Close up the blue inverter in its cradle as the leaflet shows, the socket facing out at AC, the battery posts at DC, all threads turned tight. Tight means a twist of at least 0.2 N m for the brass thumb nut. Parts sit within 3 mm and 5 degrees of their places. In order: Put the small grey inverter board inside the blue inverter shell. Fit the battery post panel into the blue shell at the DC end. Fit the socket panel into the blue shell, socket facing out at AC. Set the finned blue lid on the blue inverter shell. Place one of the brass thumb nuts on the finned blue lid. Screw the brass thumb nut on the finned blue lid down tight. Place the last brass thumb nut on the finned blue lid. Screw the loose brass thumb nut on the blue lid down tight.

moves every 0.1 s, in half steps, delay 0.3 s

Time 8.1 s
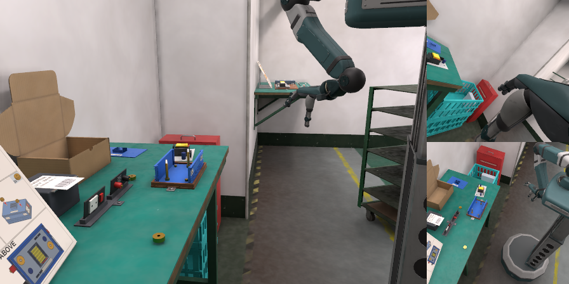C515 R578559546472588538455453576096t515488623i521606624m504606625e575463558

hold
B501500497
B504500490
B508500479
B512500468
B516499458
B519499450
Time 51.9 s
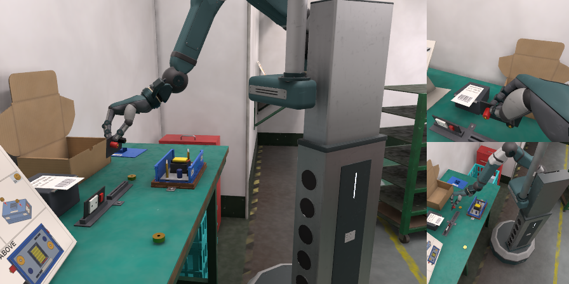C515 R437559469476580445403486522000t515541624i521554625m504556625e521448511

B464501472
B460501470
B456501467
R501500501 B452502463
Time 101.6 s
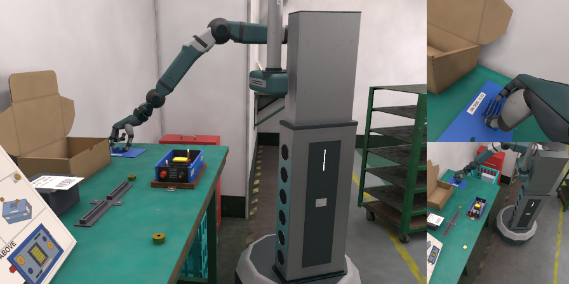C515 R413594565487593467403495524024t516520624i515573625m506544565e511486591

R516504496509490497500
R517504495509490497500
R519504493509490497500
R519504493510488499500
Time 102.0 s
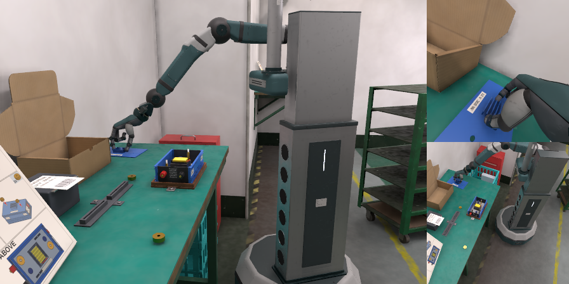C515 R414594565488594469402494521024t516521624i515574625m506544563e511485591

R520502492510488499500
R520502492511488497500
R520504492511486497500t498513498i503484497
R521502493511486497500
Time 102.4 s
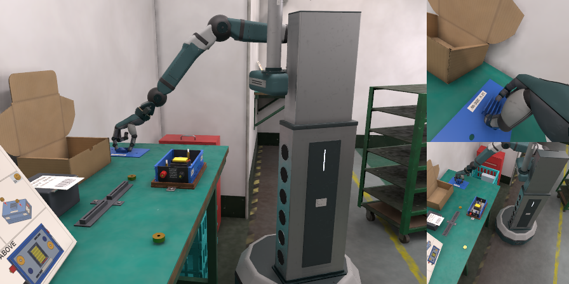C515 R417594565491596474401494513024t517521624i514574625m506545563e511483590

R523502495511486497500
R523504495511484500500
R521504493511484500500
R524504494513484499500
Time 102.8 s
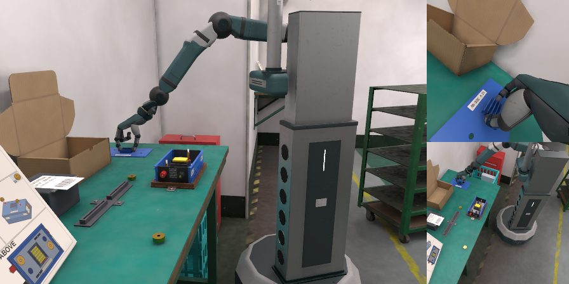C515 R421594564494598481400494503024t517521624i515574626m506545563e512480589

R526504492513484499500
R526502492513482502500
R526502492513482502500
R527502491513482502500
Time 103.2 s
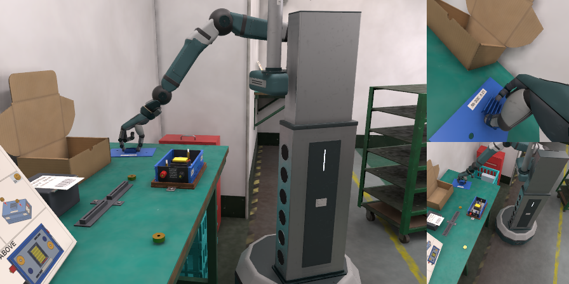C515 R425594563495599489401494491024t517521624i515575626m506545563e513478588

R527504491513482502500
R527504494513482502500
R528504492513482502500
R528504492511482503500
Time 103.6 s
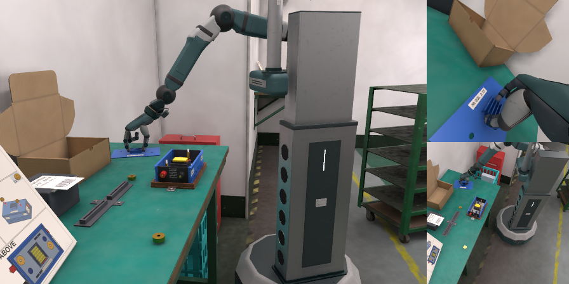C515 R430594562494600498403494478024t516521624i515574626m506545563e514474586

R528504492513482505500
R530504494513482505500
R530504494513482505500
R530504494511482506500
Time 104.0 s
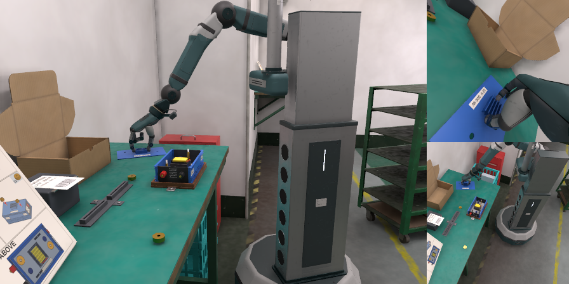C515 R435594561492600506406495465024t516521624i515575626m506545563e516471585

R528504492513482507500
R528504492513482507500
R530504494513482507500
R530504494511482506500
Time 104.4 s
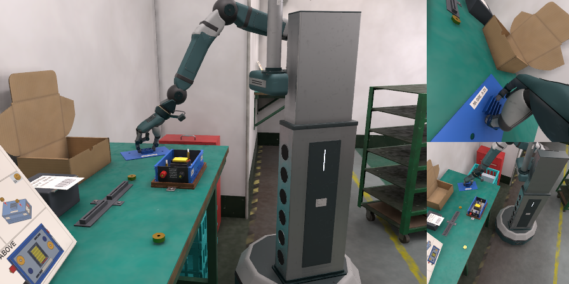C515 R440593560487598513412494453024t515521624i515575626m506545563e517469584

R528504495511482506500
R527504494511482509500
R528504492510484510500
R527504494510484507500t503513498
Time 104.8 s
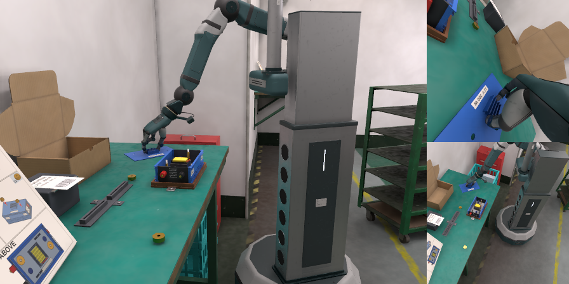C515 R446594559479596519420494441024t514521624i515575626m506545563e518466582

R527504494510484507500
R526504495510486510500
R526504495510486510500
R526504495508486509500
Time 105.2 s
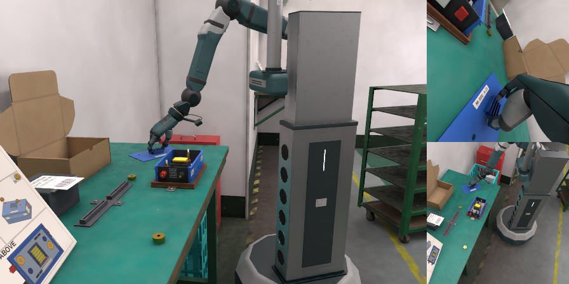C515 R451594558471593523428495431024t513521624i515575626m506545563e519465580

R524504496508486509500
R524504496508488509500
R521504496507488510500
R521504496507488510500t504513497
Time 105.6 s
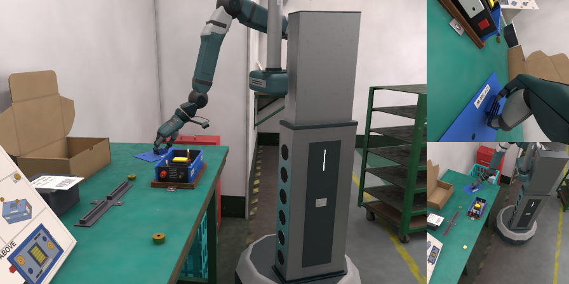C515 R455594557461589526436494423024t514521624i515575626m506545563e520464579

R520504498507490510500
R518504496507490510500
R518504496505490509500
R517504498505492509500
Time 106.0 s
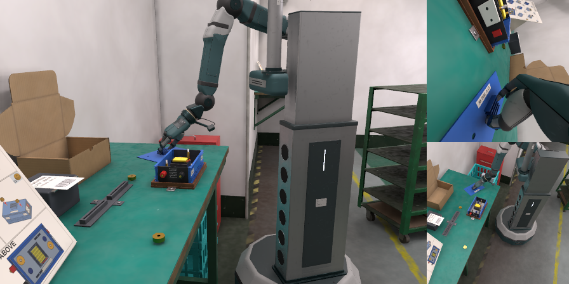C515 R459594557452584527443494418024t514521624i515575626m506545563e521465577

R514502498504492507500
R510502499
R504502499501498501500
R503502500
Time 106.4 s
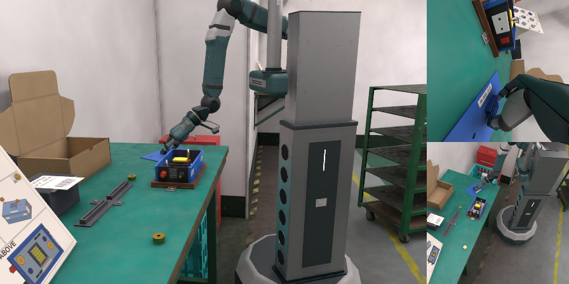C515 R462594556445579527450494414024t514521624i515575626m506545563e521466576

Rt504513498
R500500500
hold
hold
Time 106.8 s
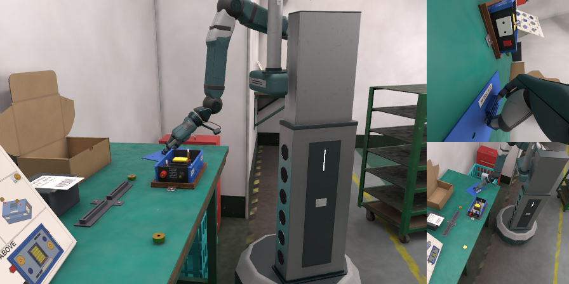C515 R462594556443577527451495413024t515521624i516575626m506545563e521466576

hold
Rt503511498i500487497
Rt501504499i500495499
Rt500499500i500501500
Rt500497500i501503500
Rt501495500i501505500
Rt500489500i500510500m500499505
Rt501488500i500507500m500500506
Rt501489500m500500506
Rt502492500m500500506
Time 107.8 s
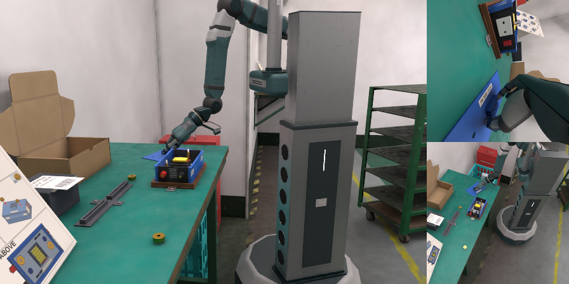C515 R462594556443577527451495413030t515517624i516579626m506545563e521466576

Rm500499505
Rt502498500m500499504
Ri499499500
Rt501501501m500500501
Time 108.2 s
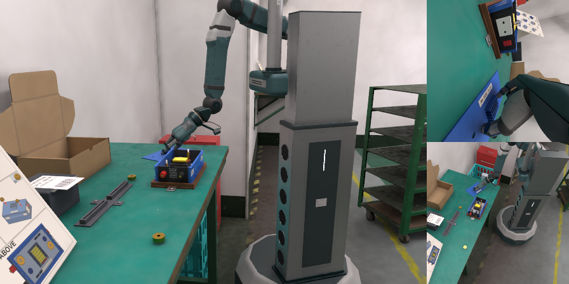C515 R462594556443577527451495413044t514505624i516585626m506544571e521466576

R501494499t502502501
R503486500t502503501
R501472499t500503500
R501462499t499503500
R500454500
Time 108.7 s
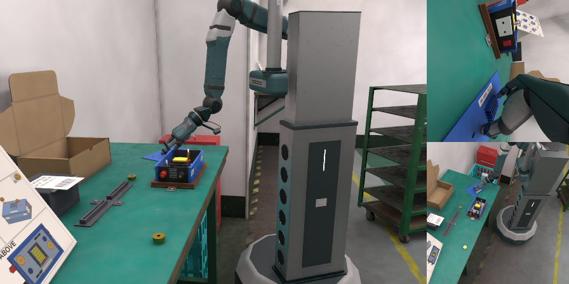C515 R462593556443577527451495413044t515505625i515584626m506543574e521465576

R500448500
R501454501
R500466500
R499482501
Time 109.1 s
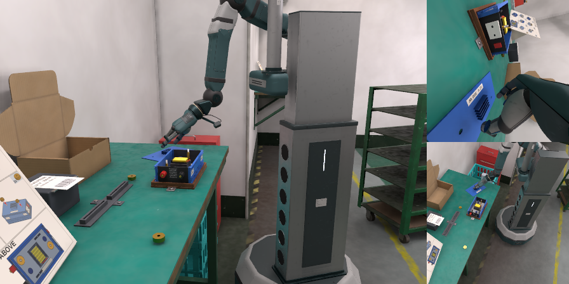C515 R463586556443577527452495413040t515509625i515584626m506543574e524459577

hold
hold
R500498500
R501498501
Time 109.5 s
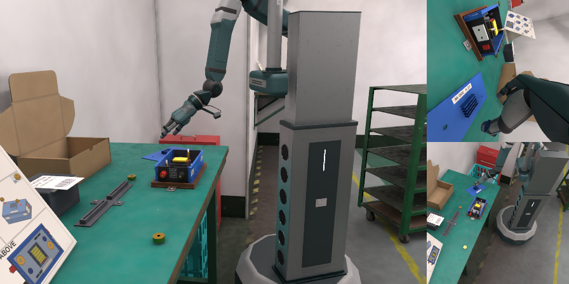C515 R463578556443577527452495413040t515509625i515584626m506543574e528452578

R498496510497504497500
R494492522494510497500
R489486535492514494500
R488482545490518493500
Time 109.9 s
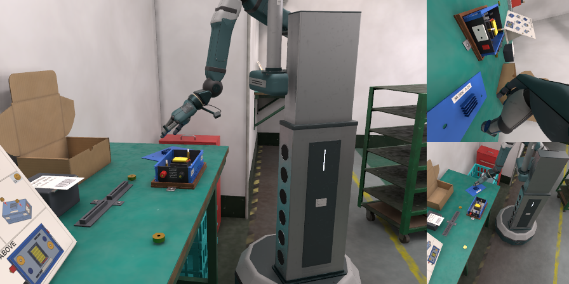C515 R463578556443578527451495413040t515509625i515584626m506543574e528452578

R484480553489522491500
R483478560488526490500
R481478565488526490500
R481478562489526491500
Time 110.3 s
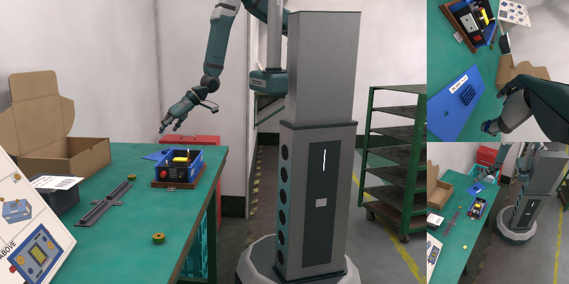C515 R461575564450582529441492420040t515509625i515584626m506543574e528449583

R484480556489524491500
R486482549490520493500
R489486538493514496500
R492490530494510497500
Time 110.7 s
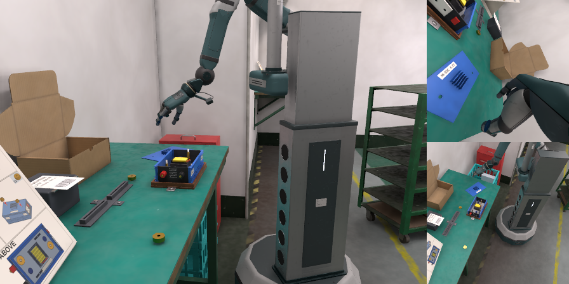C515 R457571577462588529426490434040t515509625i515584626m506543574e529445590

R497494517499506499500
R498498507
R500500503500500500500
hold
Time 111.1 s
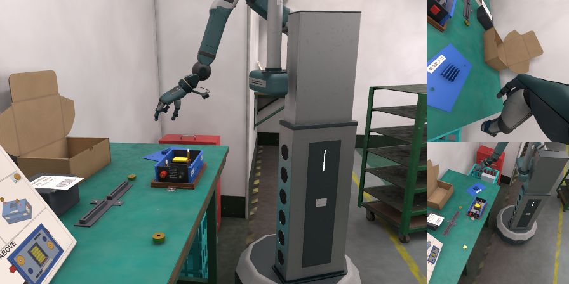C515 R455568584468591528419489442040t515509625i515584626m506543574e530442595

hold
Rt500498500i501503500m500500503
Rt500492501i502510501m499503520
Rt500485500i504514501m498524542
Rt500482498i505517498m498547544
Rt500487497i502511497m499558529
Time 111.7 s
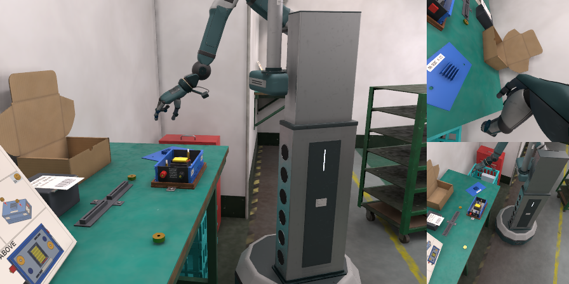C515 R455568585468591528419490443040t515509625i515584626m506543575e530442596

Rt500493498i503506498m500536510
Rm500520500
Rm500508500
Rm500505500
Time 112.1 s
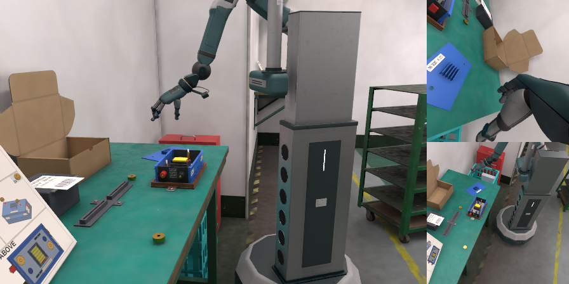C515 R455568585468591528419490443088t515491624i519601626m504585624e530442596

Ri500504499m500502500
B497500499
B490500498
B482500496
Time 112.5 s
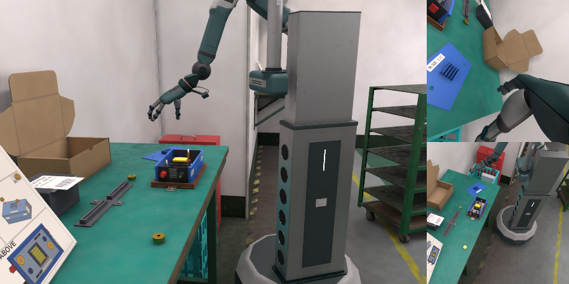C515 R455568585468591528419490443096t515488623i521602625m504606626e530442596

B474500494
B467500492
B459500490
B452501489
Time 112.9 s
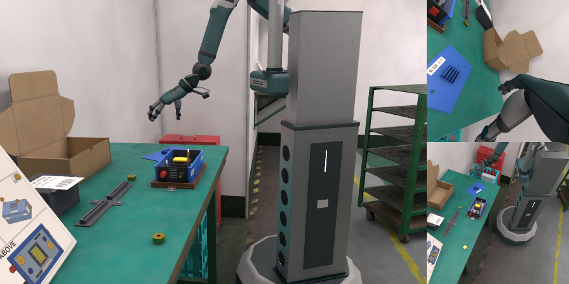C515 R456568582469591528418490443096t515488623i521606624m504606625e531442592

B446501487
B442501488
B438501487
B434501486
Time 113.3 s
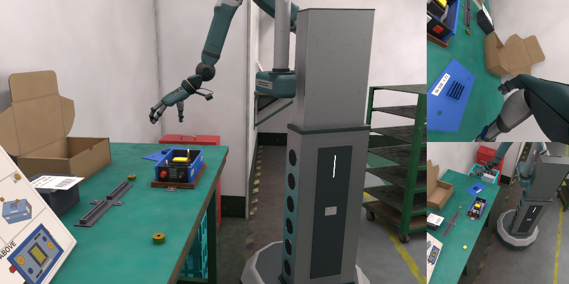C515 R460568569469591529417490446096t515488623i521606624m504606625e536442577

B432501486
B430501485
B429501484
B430501485
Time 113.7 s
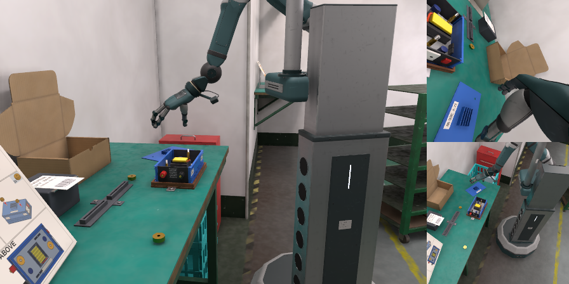C515 R465568549471591531415490449096t515488623i521606624m504606625e541442553

B432501485
R500500500 B434501486
B437501486
B441501487
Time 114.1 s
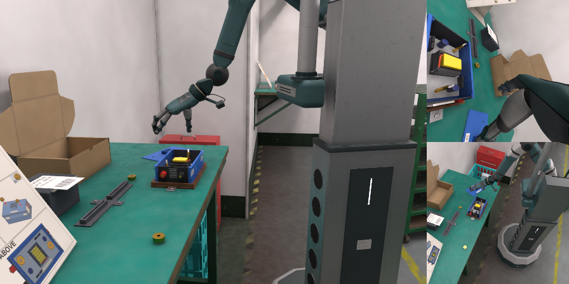C515 R470568525472591532412490453096t515488623i521606624m504606625e547442526

B446501489
B451501490
B458500491
B465500494
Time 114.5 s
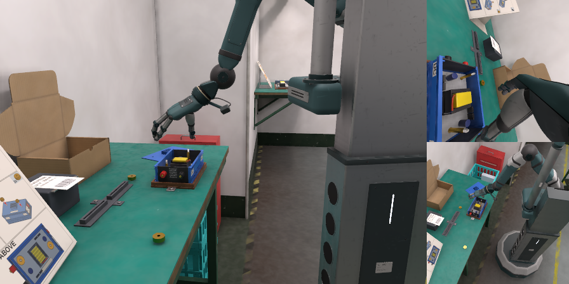C515 R474568503474591533410490457096t515488623i521606624m504606625e550442501

B473500494
B480500495
B488500497
hold
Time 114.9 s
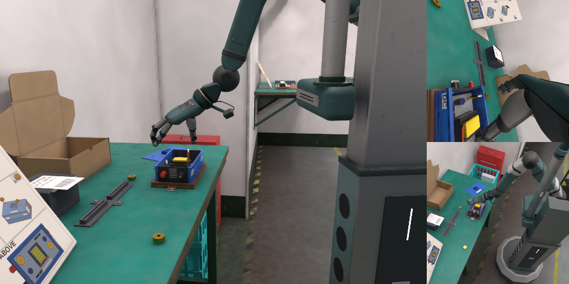C515 R476568488474591534409490459096t515488623i521606624m504606625e552442484

hold
B500500500
hold
R498500504500502500500t500514501i500488501m500490500
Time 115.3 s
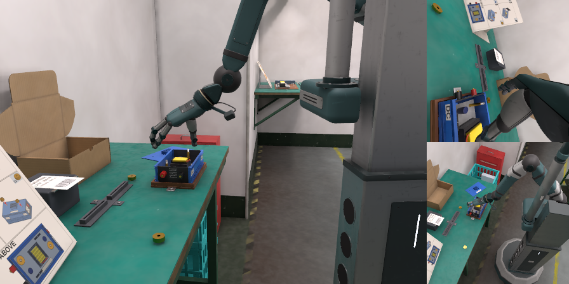C515 R476568483475591534409490460096t515488623i521606624m504606625e552442479

R491500520496508498500t500516501i500485501m500488500
R485500536492514497500t500514501i500487500m500488500
R477498552489520497500t500512500i500489500m500488500
R474498566486526497500t500506500i500489500m500488500
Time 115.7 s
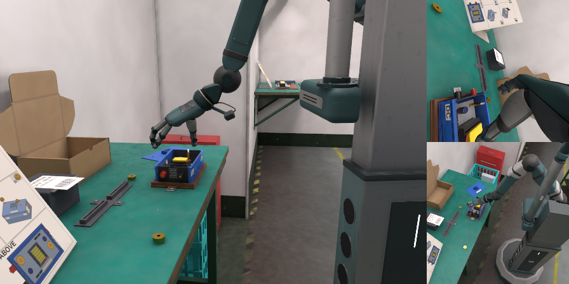C515 R476568484475591534409490461096t515491624i521602625m504604625e552442479

R474498577485530495500t500505500i500495500m500489500
R475498581485530495500t500504500i500496500m500495500
R475498584484530498500t500504500i500498500m500497500
R478498587484532498500t500499500i500499500m500499500
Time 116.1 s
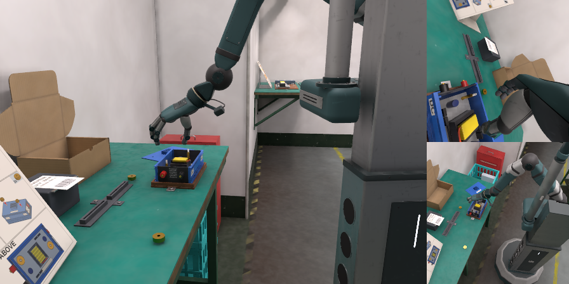C515 R472568494482594530404489475063t515508624i521585625m504587625e551444484

R482500589484532498500t500503500i500497500m500497500
R484498590484530498500t500502500i500499500m500499500
R483500593484530498500t500504500i500497500m500499500
R485504594484532498500t500501500i500501500
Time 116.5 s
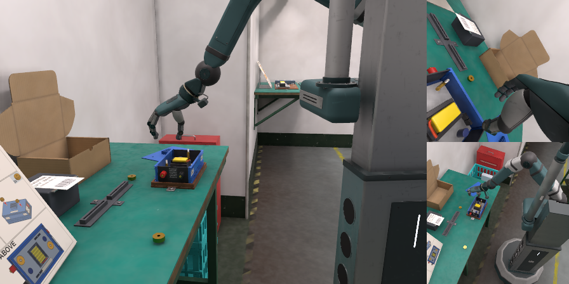C515 R467568512491597521400491500055t515511624i521581625m504581625e550447492

R488514594484532498500i500501500
R491522595486530500500
R496530595487530501500
R501540588487528501500
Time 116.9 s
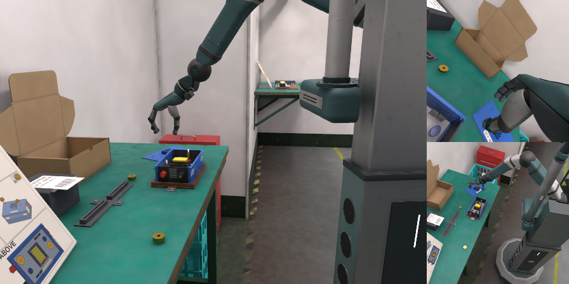C515 R463569531497599510403494525051t515514624i521579625m504580625e549452501

R500548572490524501500
R500550552493516501500
R501544527499508501500
R503534509
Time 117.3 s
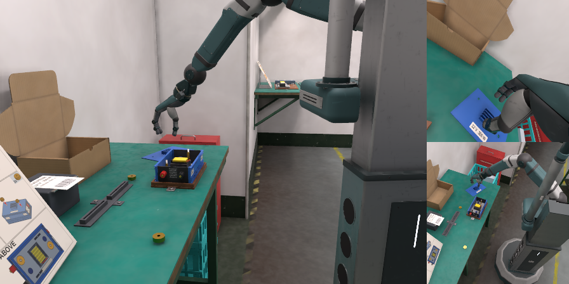C515 R461575550498600499411499546052t515514625i521580625m504580625e547463511

hold
R501504501500500500500
hold
hold
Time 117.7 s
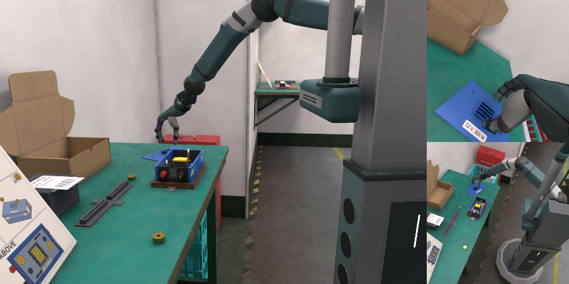C515 R461585557498600496415500553052t515514625i521580625m504580625e545472515

R501512499
R501524499
R500528500
R500528500
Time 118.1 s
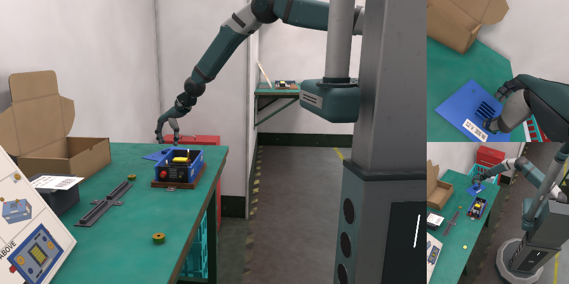C515 R461586557498600496415500553052t515514625i521580625m504580625e545473516

R500524500500502503500
R501520499
R500512500500500500500
hold
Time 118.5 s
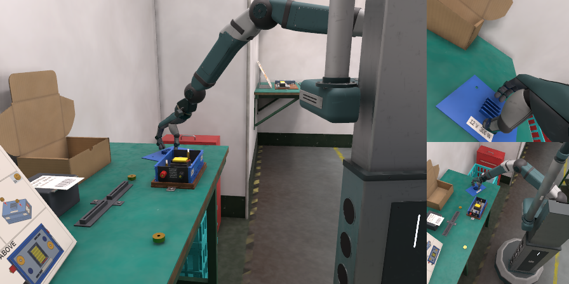C515 R461592557498600496415500553052t515514625i521580625m504580625e544477516

Rm500501500
hold
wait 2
Rt500505500i500495500m500495500
hold
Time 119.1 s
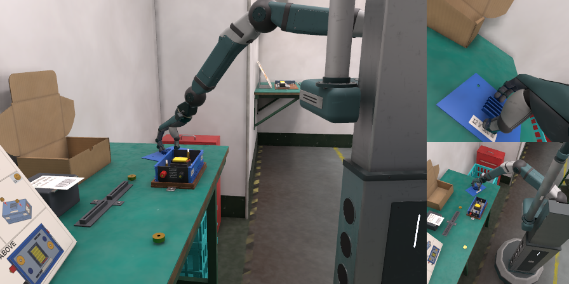C515 R461594557497600496415500553052t515514625i521580625m504580625e544479516

Rt500505500i500495500
Rt500504500i500495500m500495500
Rt500504500i500495500
Rt500504500i500495500m500495500
Rt500504500i500495500m500496500
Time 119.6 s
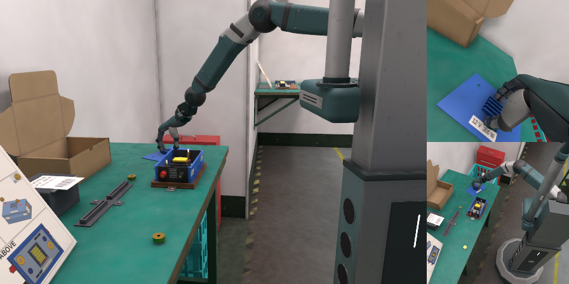C515 R461594557497600496415500553042t515518625i521575625m504575625e544479516

Rt500504500i500495500m500496500
Rt500505500i500500499m500501500
Rt500504499i500497499m500499500
Rt500510497i500493498m500497499
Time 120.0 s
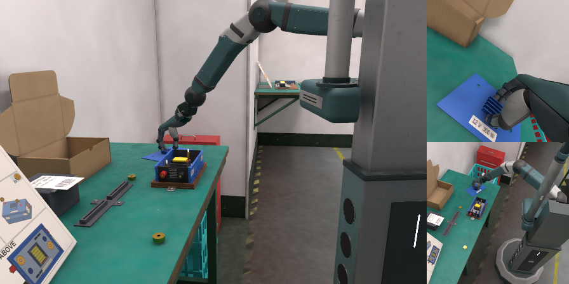C515 R461594557497600496415500553032t516523625i521569626m504570625e544479516

Rt501515495i499488497m500494498
Rt501516496i499488497
hold
hold
Rm500495499
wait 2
R503486500
R503470500
R500450500
R499432501
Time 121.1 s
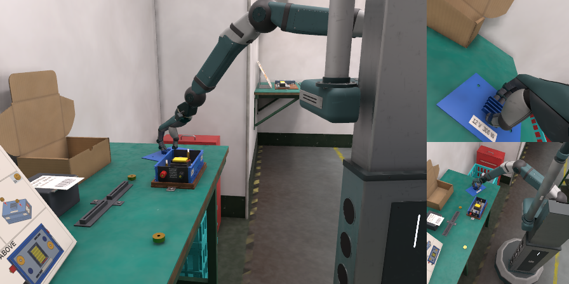C515 R461594557498600496415500553030t515525624i521569625m504569625e544479516

R500414500
R503402500
R511400497
R526406492
